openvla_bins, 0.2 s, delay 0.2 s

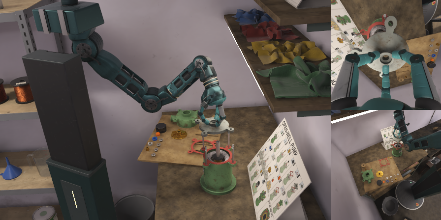R 200 46 1435, 7 88 48, -52 -38 77, 34, tips 0 -25 151, 22 12 152, -22 13 152. Base. Camera 1041, -8 -88 -47

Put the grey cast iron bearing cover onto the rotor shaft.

128 130 128 128 130 129 32 128 128 128 128 128 128 128 128 128 128 128 128
